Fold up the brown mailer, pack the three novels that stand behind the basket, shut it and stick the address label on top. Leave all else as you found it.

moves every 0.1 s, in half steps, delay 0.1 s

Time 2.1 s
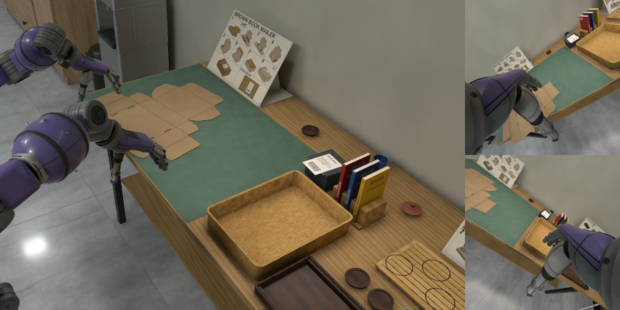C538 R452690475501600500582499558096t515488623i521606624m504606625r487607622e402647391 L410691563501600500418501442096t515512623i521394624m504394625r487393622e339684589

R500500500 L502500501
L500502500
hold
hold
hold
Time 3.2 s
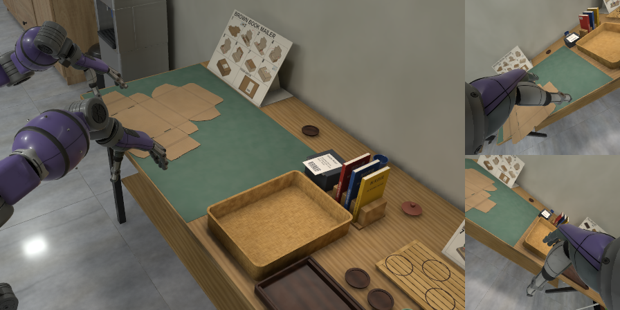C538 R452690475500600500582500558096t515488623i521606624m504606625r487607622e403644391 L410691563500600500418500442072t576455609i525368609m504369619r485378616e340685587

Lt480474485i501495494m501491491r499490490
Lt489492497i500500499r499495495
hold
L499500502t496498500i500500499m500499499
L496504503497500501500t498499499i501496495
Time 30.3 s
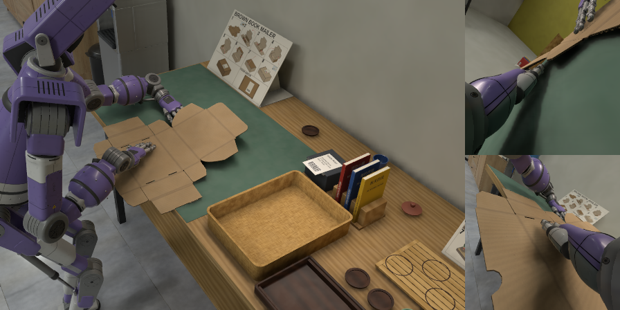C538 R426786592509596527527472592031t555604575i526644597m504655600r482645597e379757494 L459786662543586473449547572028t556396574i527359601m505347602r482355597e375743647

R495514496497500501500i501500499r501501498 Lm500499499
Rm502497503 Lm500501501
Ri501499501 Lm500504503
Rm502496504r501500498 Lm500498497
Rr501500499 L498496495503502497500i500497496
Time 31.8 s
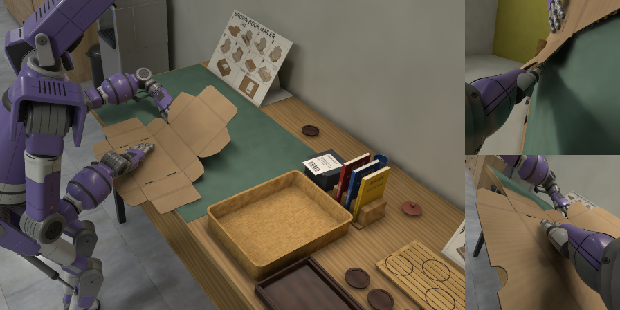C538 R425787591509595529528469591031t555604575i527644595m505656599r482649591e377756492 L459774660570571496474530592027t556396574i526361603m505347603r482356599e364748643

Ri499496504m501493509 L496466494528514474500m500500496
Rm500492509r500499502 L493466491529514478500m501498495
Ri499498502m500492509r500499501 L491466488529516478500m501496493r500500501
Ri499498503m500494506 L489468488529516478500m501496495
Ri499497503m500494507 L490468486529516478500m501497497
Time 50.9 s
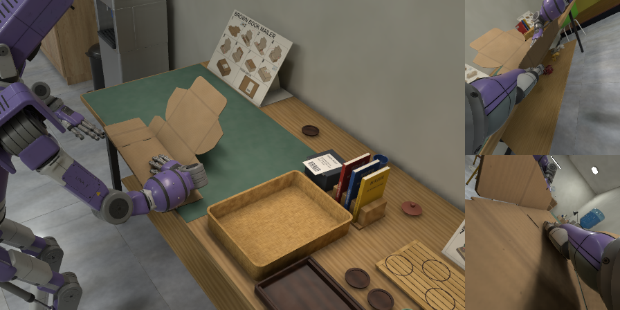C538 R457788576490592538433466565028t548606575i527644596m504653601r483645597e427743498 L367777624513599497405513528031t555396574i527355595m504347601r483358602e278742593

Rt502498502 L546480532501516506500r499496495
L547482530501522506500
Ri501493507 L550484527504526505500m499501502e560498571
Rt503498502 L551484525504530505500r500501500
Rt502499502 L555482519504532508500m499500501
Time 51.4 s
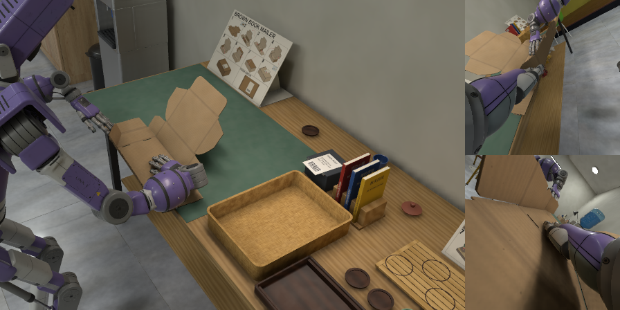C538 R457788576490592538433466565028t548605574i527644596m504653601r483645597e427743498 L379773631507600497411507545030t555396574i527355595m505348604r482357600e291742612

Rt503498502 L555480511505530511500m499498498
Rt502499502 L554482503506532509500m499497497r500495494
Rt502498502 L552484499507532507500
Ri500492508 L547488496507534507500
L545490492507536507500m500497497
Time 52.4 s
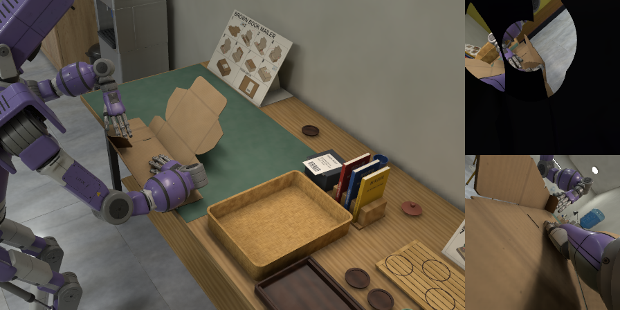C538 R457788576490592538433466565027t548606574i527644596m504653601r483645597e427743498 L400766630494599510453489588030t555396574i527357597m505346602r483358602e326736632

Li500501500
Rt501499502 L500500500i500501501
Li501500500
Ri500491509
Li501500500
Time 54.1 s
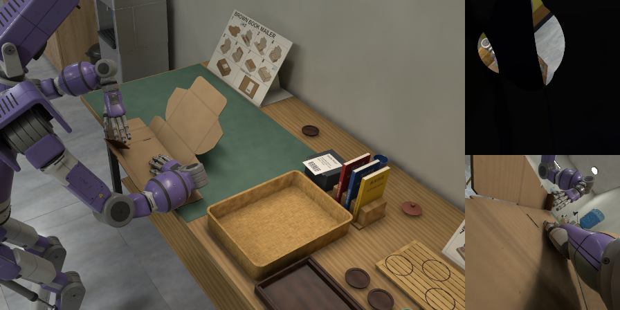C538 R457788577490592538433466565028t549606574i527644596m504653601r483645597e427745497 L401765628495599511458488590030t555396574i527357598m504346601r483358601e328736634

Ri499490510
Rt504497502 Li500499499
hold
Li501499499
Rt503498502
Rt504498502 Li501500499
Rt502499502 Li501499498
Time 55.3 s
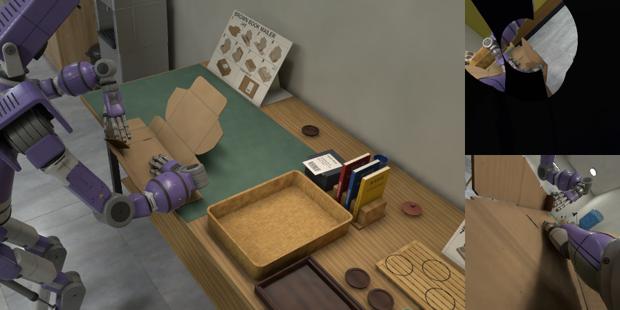C538 R457787577488591540433463565027t550605576i527641599m504653601r483645597e428745497 L400766629495599510455489589031t555396574i527356596m504346601r483358601e327736634

Rt504499499 L473510525492462494500i500501501
Rt505499498 L465502522492462494500i500501501
Ri499494506 L455490523492462494500i500500501
L455482520495468494500i500499500
Rt501500500i499495505 L459484518496476495500
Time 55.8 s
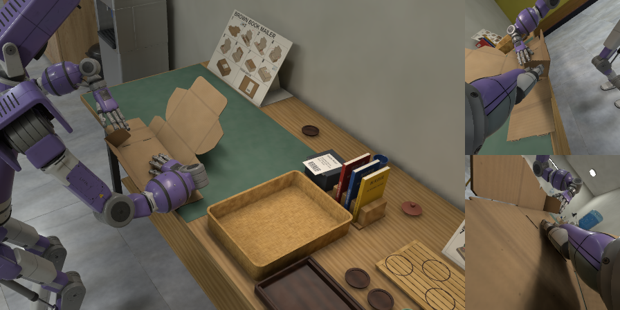C538 R457787577489591540433464565028t555604574i527641599m504653601r483645597e428745497 L392766634499600501428498570030t555396574i527357597m504346601r483358601e312736632

L480492525498484499500r500501500
Ri500496504 L510504541r499497496
L538512561499496502500
L554518576498496499500
Ri500497503 L562522589498496499500r500496495
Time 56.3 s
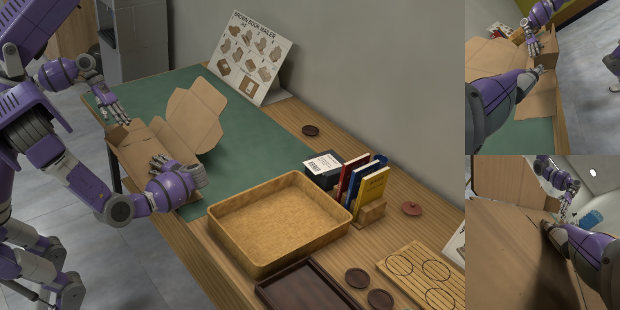C538 R457787577489591539433464565029t556604574i527642599m504653601r483645597e428745497 L392766644500600499421500562030t555396574i527356597m504346601r482358602e309734633

L564526590500496500500r500497496
L565530589501498498500
Ri500497503 L569534586501498496500
L567534575499498494500
Ri500498503 L561530559499500494500
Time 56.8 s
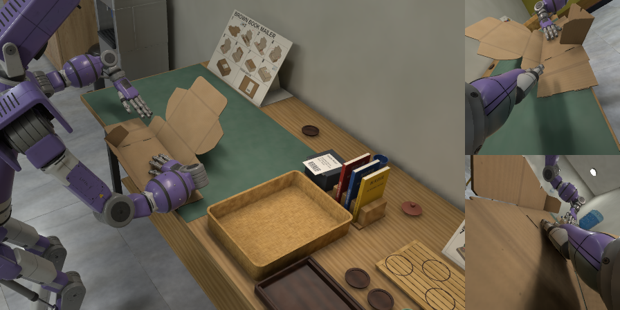C538 R457787577489591539433464565029t556604574i527642598m504653601r483645597e428745497 L409773667501600497420503560030t555396574i527356597m504346601r483358601e333730639

L555528547499500494500
Ri500498503 L547524537500500493500
Ri500498502 L529516522
Ri500498501 L512506508
Ri500497503
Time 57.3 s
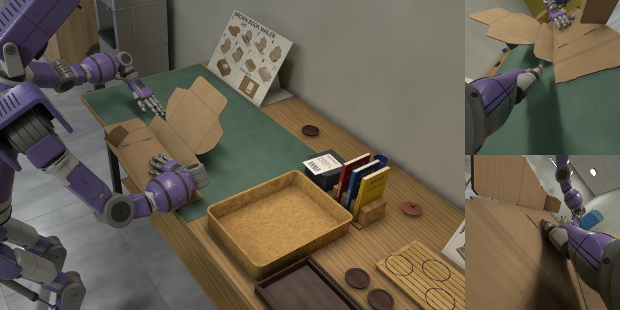C538 R457788577489591539433464565029t556604574i527643598m504653601r483645597e428745497 L420778676506600495420508560030t555396574i527356597m504346601r483358601e355720641

Ri500498501
hold
Ri501499500
Ri501499499 L508502488
Ri501499499 L520506468
Ri501500498 L526508455
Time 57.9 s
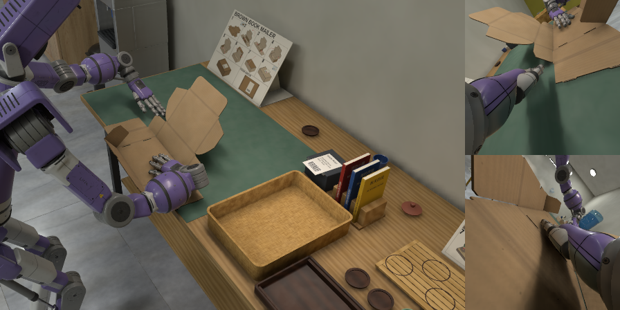C538 R457787577489591539433464565029t556604574i526642599m504653601r483645597e428745497 L421778675506600496420507560030t555396574i527356597m504346601r483358601e355720640

Ri501501497 L524508451
Ri501502496 L512504462
Ri501502495 L494498474501502503500
Ri501502495 L476488486502506504500
Ri501503494 L462480491505508506500
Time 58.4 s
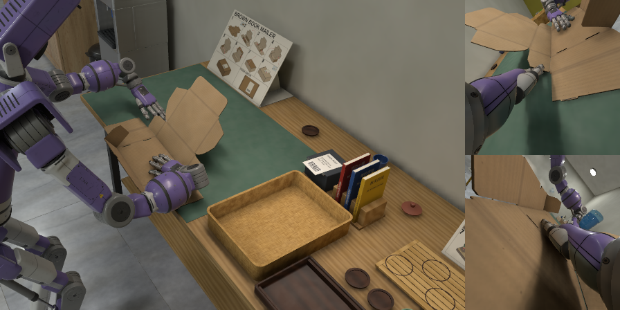C538 R457788577489591539433464565029t556604574i527644597m504653601r483645597e428745497 L424779665505600496420506560030t555396574i527356597m504346601r483358601e350728637

Ri500501500 L457472492506512509500i500502502
L457468488506514509500
Ri499497504 L463464479504516508500
Rt499499502i499497503 L472466471505518506500i501499498
L482464463505516506500
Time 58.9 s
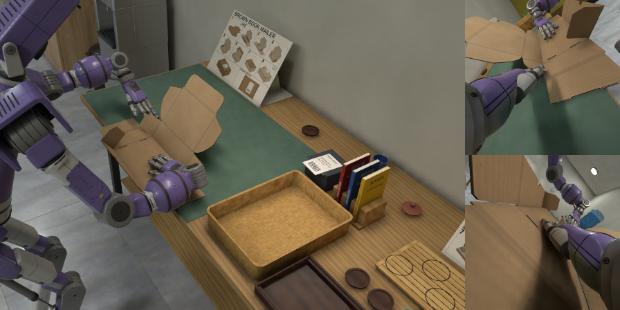C538 R457788577490592539433465565030t556604573i527645595m504653601r483645597e428745497 L414772662498600502427498568029t555396574i526359600m504346601r483358601e341729638

Ri500499502 L492466455505512506500i501497496
Rt498500503i500499502 L502470451505508506500
L510474446505504506500
L514480444503496507500i501498498m500501500
Rt500499502 L516488441504490505500i499500500m502499499
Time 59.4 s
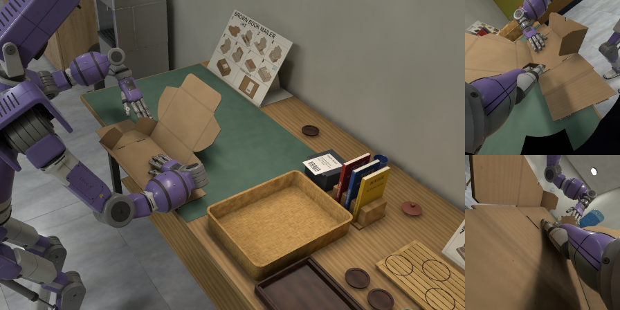C538 R457788577489592539433465565029t556604574i527644597m504653601r483645597e428745497 L412764651493599508434489574030t555396574i527356596m503347603r483358601e338730638

L520496443504484505500i500501501
L524502444504478505500m502497496
Rt501498502 L532506449505476506500m501498497
Ri501500500 L538512456506476509500m500498497
Rt500499502 L532510471505484506500
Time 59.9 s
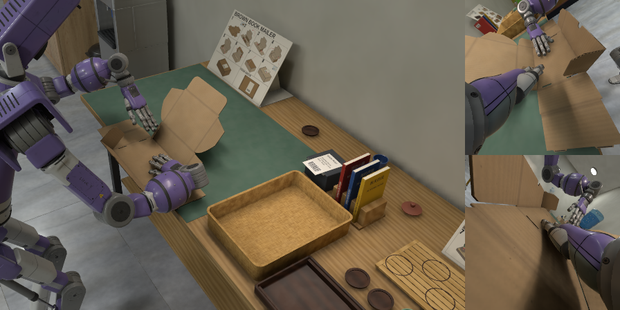C538 R457788577489592539433465565029t555604574i526643597m504653601r483645597e428745497 L417763637487599511424483562029t555396574i527357597m505348605r483358602e340734634

Rt500499502 L516506487m499497496r500496495
L504502498500498500500r499496494
Lr499496494
Lm499498497r500500499
Lr499497496
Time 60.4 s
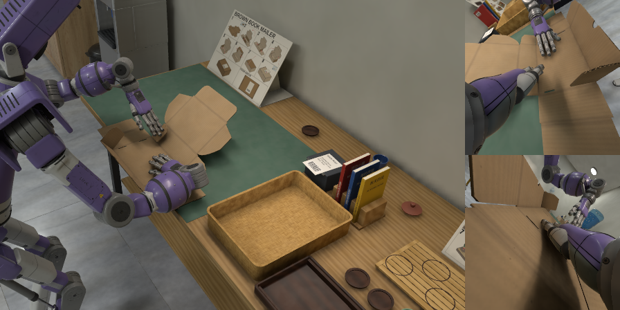C538 R457788577489592539433465565029t555604574i527644597m504653601r483645597e428745497 L421764633483598512420480556028t555396574i527357597m505349605r483358602e344735632

Lm499497496r499497495
Lr499496494
Ri500500499 Lm500496495r500497496
Lm500496494r500501500
Ri500499500 Lm500496494
Ri500500501 L489498516497510498500r500497496
Rt501498502 L467492541495524494500m500497496r499495493
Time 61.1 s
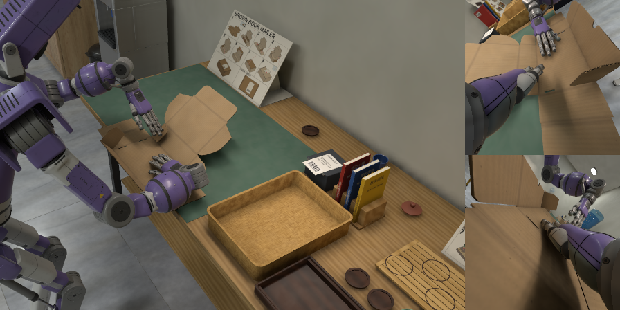C538 R457788577489592539433465565029t555604574i527643596m504653601r483645597e428745497 L421764633483598512420480556029t555396574i527357597m504348604r483360604e344735633

L454486563493530493500m500500499
L456478574493526493500m500499498r500496495
L466476574493520493500m500500499
Rt500499502i500499501 L479478563495514494500m500500499r500501500
Rt501499502i500500499 L480494532496502495500m500500499
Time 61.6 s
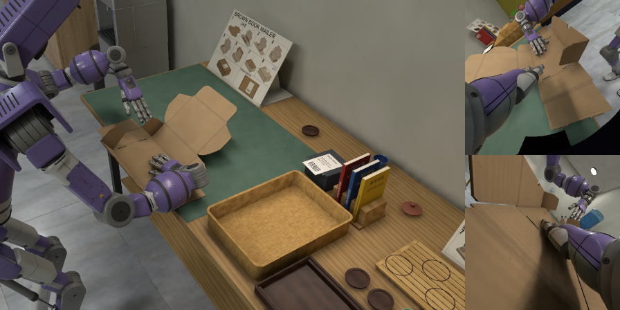C538 R457788577489592539433465565030t556604574i527644597m504653601r483645597e428745497 L412760649493599508433489573028t555396574i527357597m505350607r483358601e337730639

Rt500499502i500501499 L472510502497490491500m500496495r500501500
Ri500500499 L457528475497480483500r499495494
Ri500499501 L445536464496474478500e391546457
L439542458494472474500
L440542456492472473500m500496495r500496495
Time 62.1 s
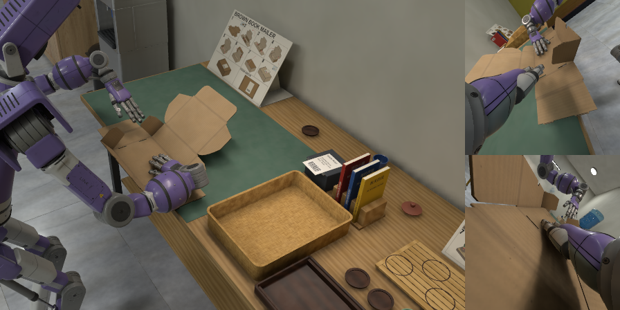C538 R457788577489592539433465565029t555604574i527644596m504653601r483645597e428745497 L402765647506600505423501564028t555396574i527357597m505350607r482359602e322734635

L440542456493472471500
L441542455493474471500
L442544453493476471500
L442548450492476473500e419526374
L442548450492474470500
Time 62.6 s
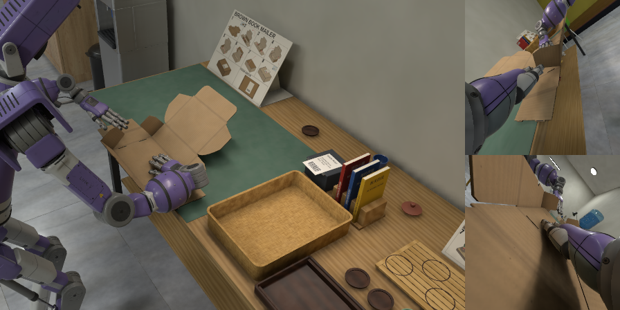C538 R457788577489592539433465565029t555604574i527644597m504653601r483645597e428745497 L388775635531595503414526544028t555396574i527357597m505350606r483358601e294742613

L441548448492474470500
L441550448492474470500
L445552450492476473500
L448558452490474476500e488490383
L456562455487472484500e489484410
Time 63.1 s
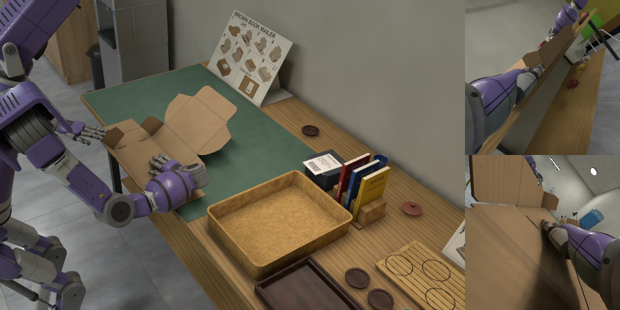C538 R457788577489592539433465565029t555604574i527643597m504653601r483645597e428745497 L374787622553584505417551521028t555396574i527357597m505349606r483358601e281745578

L466566462481470492500e488484443
Rt501499502 L477568467476470496500e490486469
L488550479481478499500e495492487
L495524489490490500500e498496496
Rt502498502
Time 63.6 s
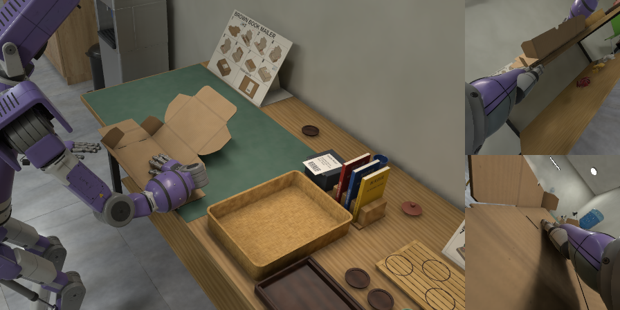C538 R457787577489592539433465565029t555604574i527643597m504653601r483645597e428745497 L368801614557582506419558493028t555396574i527357597m505349606r483358601e279741564

Rt501498502
hold
L511498505e498502513
L529498510e501506527
Rt500499502 L543498512
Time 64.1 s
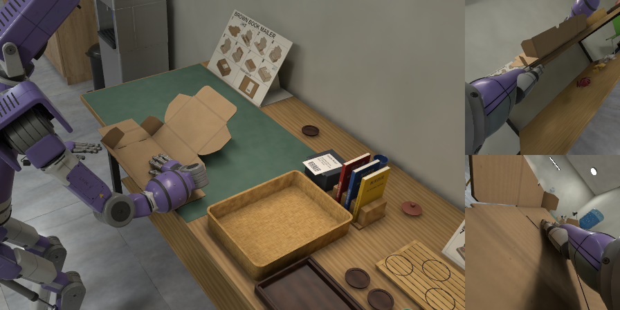C538 R457788577489592539433465565029t555604574i527643597m504653601r483645597e428745497 L369801615557582505418557492028t555396574i527357597m505349606r483358601e279741565

L545498512
L534482511m500501500
L512458511
Rt501499502 L495444514501502503500
L485448521499506504500m500494493
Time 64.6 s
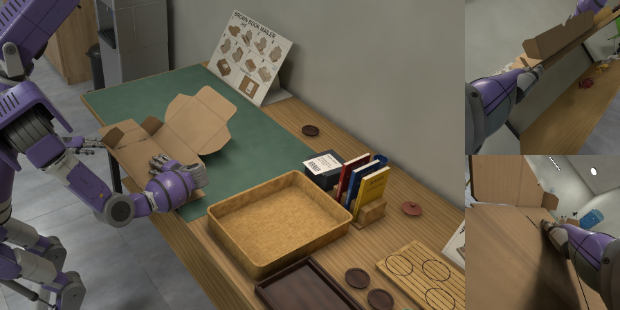C538 R457788577489592539433465565029t555604574i527643597m504653601r483645597e428745497 L377796618557582505418557493026t555396574i527357597m505353609r483358601e279743572

L482450529498512506500
Rt502498502 L482450534499518509500
Rt502498502 L484446537500522510500m499494492e470460589
Rm500500501 L488446535502526508500m499494492e480460588
Ri500498502 L496442531500528510500m499494491
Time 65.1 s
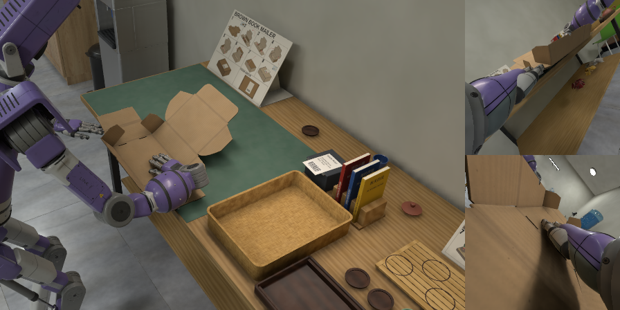C538 R457787577489591539433464565029t555605574i527645595m504653601r483645597e428745497 L372783625550586497414550504027t555396574i527357597m504351608r483358601e270734588

Ri500498503m500500501 L503440527502530511500m500494491r500501500
L511438520503532514500m500494490r500497496
L518438512504532515500m501494490
Rt502497502i500497503 L527440504505532518500m501495491r499495494
Rt502497502 L533444498506532519500m501497495
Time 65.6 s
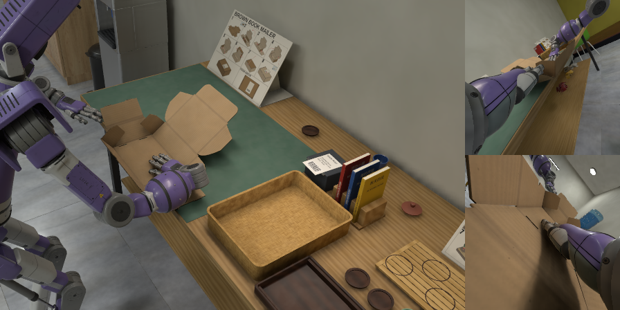C538 R457787577489591539433464565030t555604574i527644596m504654602r483645597e428745497 L373768630537592488413539529029t555396574i527357597m503347601r483358602e270722612

L538448490508530520500m501498496
Rt502498502 L543452483509528518500m501498497r500501500
L545460477509526516500m501498498r500497496
Ri501499501 L544470475508524513500e563468563
Rt501499502 L541482472508518510500e558514533
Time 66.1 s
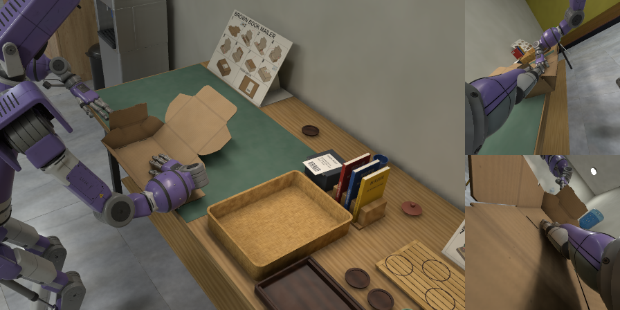C538 R457787577489592539433465565030t556603574i527643597m504654602r483645597e428745497 L383756626517598488418521553030t555396574i527357597m504345597r483359603e283707637

L543488466507514507500m501499500
Rt499499502i500500501 L542494463505510506500m501499500
Rt501499501 L542502463505510506500m501500501r500501500
Rt500499501 L538510466507512507500r500497496
Rt503498501i500500499 L534518468509512511500m500500501
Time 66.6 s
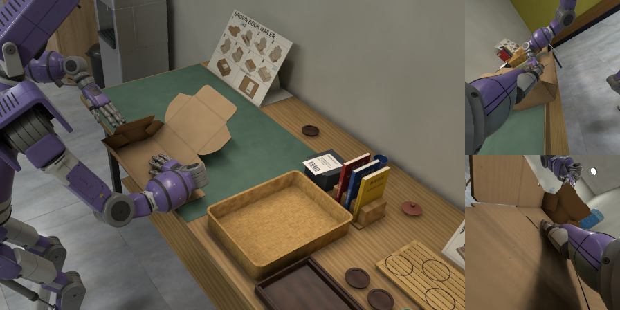C538 R457787577489592539433465565030t555604574i527644597m504654602r483645597e428745497 L393755618509599492424512563030t555396574i527357597m505345599r483360603e297715642

Ri500499500 L528520473509508511500m500500501
L515512486507504507500
Rt504498501i500500499 L505506496
Rt503498501 Lm500501502r500501500
Ri500501498 Lm500502503r499497496
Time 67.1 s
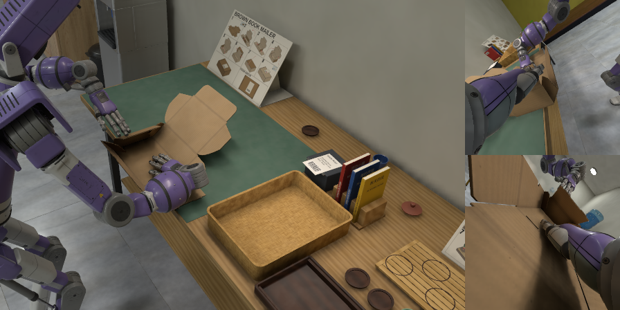C538 R457787577489592539433465565030t556603574i527643598m504654602r483645597e428745497 L397758614503600497426504568031t555396574i527357597m505345599r483358601e308722642

Rt501499501i500501498 Lm500503504e503510495
Ri500501498 Le509536480
Rt500500501i500501497 Le514558461
Rt500500501i500501497 Lr500497496e521568452
Rt499500501i500502496 Lm500503503e529570444
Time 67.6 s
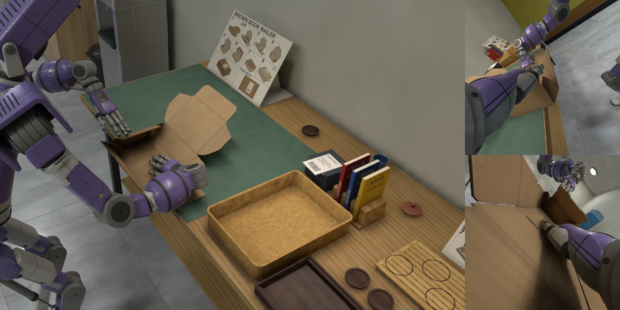C538 R457787577489592539433465565030t556603574i527643598m504654602r483645597e428745497 L397758614503600497426505568030t555396574i527357597m505345601r482358601e309728638

Rt497500501i500502495 Lr500501500e534568441
Rt497500501i501503494 Lr500497496e540562438
Rt498500501i501503494 L500502500m499503504e544558436
Rt499500501i500500501 Le550552435
Ri500498504 Le553546434
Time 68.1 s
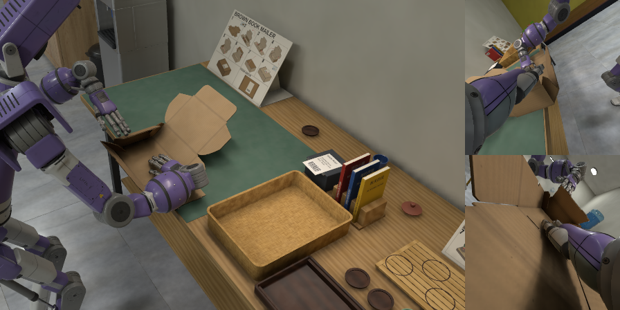C538 R457788577490592539433465565031t554604574i527646592m504654602r483645597e428745497 L397758614504600497426505568030t555396574i527357597m504346601r483358602e317745622

Lm500502503e538528456
Rt498500502 Lm500502502
Ri500499501
Lm500503503
hold
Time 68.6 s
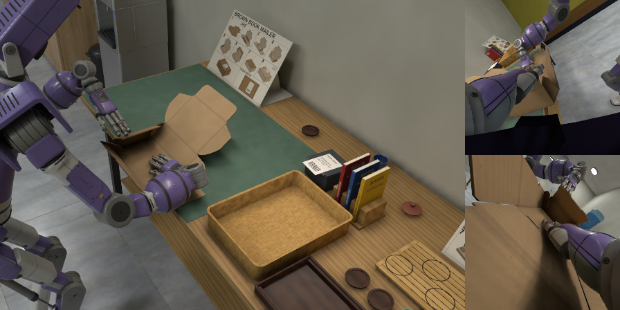C538 R457788577490592539433465565029t553605574i527644596m504654602r483645597e428745497 L397758614503600497426504568030t555396574i527357597m504346601r483358601e324751613

L495500507500500500500m500504504
Rt499499501i500499501 L472490530495494494500e451482525
L449480550489488488500m500504504r500501500e410468535
L440484556489484485500r499497496e406474513
Rt499499502i500499502 L442498550487480484500m500502502
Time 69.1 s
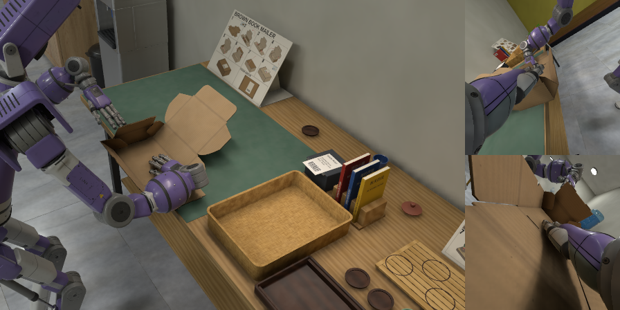C538 R457788577490592539433465565029t553605574i527644596m504654602r483645597e428745497 L391755620510599492423512563028t555396574i527357597m504349604r483360603e315748617

L447520541489476485500
R503498499t500499501 L448538537491474484500
R500478500t500500501 L450552531492472483500m500497497r500497496
R503462499i499499501 L450556526492470483500m500496496
R505462496498502499500t501501500i500500499 L455544523493476485500
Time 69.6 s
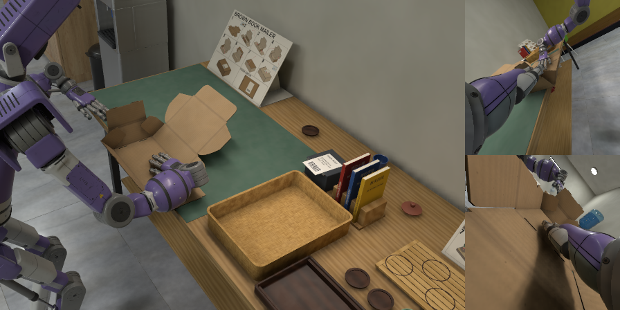C538 R457785577490592539433465565029t552604575i527643598m504654602r483645597e428745496 L378763630527595487415530543028t555396574i527357597m504349604r482358601e298749604

R517470490497504501500t503500499 L464526517492482487500
R540478477495508504500 L475498512491488489500e495506472
R567480463492512504500t499501499 L481478506489492488500
R581482454489516505500t499501500 L492466502489496485500
R586480450488518506500t499500500 L502464494487496484500
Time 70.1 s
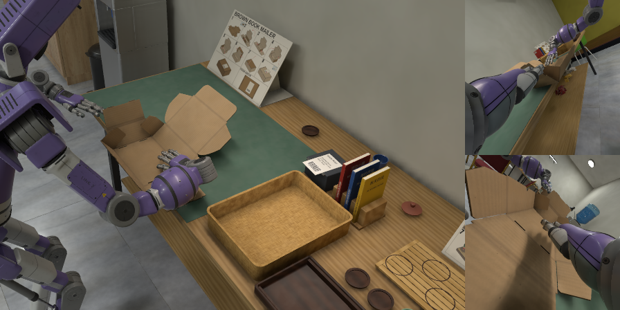C538 R467778571491593535438467571029t555604574i527643597m504654602r483645597e432742494 L371764633541590484415544529030t555396574i527357597m504347602r483358601e294751593

R591480446488520506500 L516466487489496485500
R592480444487520505500t502499500 L535472481492496487500
R592482444485522507500 L560478469496496492500
R587488448484522506500 L576486460499496497500
R582496455482520502500 L592490451504496505500e546518490
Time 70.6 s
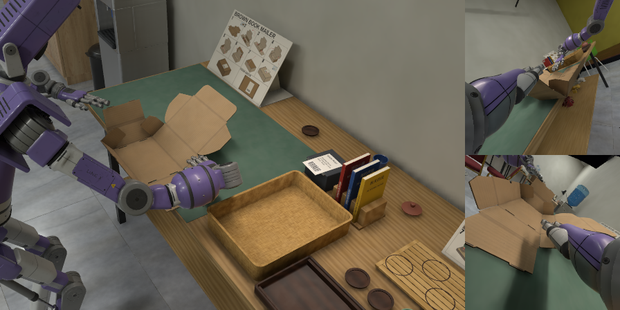C538 R490773556490596526454472584030t555604574i527643597m504654602r483645597e443731495 L380756628550584479419554522030t555396574i527357597m504347602r483358601e297753590

R572508462478518497500 L597496448508496513500e554518499
R566520471474516492500 L601500446510494521500e562516509
R559526475474514489500 L603504442511494527500e572516518
R536516486482508490500 L603504442511494530500e584510529
R515508493 L601506441512494532500e589502547
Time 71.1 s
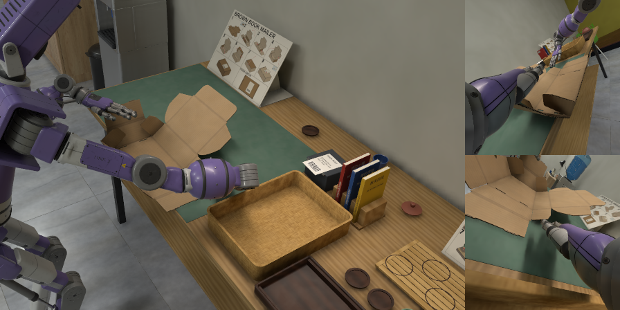C538 R507777547496600508466491594030t556604574i527643597m504654602r483645597e452715503 L405756614536592487410538522030t555396574i527357597m504347602r483358601e312757591

L600504443511494534500e602494549
L600506443511494534500e614486549
L603504442511492534500e622474548
L594504448510492531500e615464548
L558500469506494519500e572472530
